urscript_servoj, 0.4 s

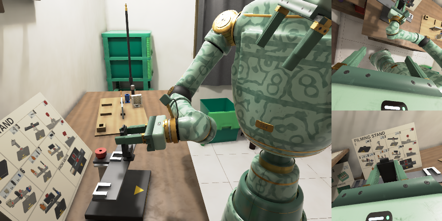R joints 42 15 -63 94 4 -133 -48, 554 -188 994, 73 -67 -15, -67 -74 2, 39. L joints 107 42 -63 131 -107 106 29, 336 84 1230, 21 -38 -90, -55 -81 21, 110. Torso joints 366. Base. Camera 801 314 1302, -57 -72 -39, -78 62 0
servoj([0.7336, 0.2539, -1.0910, 1.6346, 0.0754, -2.3213, -0.8428]) # right
rq_move(165) # right
servoj([1.8717, 0.7364, -1.0997, 2.2878, -1.8753, 1.8517, 0.5029]) # left
rq_move(0) # left
set_torso([0.366])
set_base([0.000, 0.000, 0.0000])

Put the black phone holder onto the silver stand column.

servoj([0.7313, 0.2564, -1.0903, 1.6269, 0.0702, -2.3231, -0.8400]) # right
rq_move(255) # right
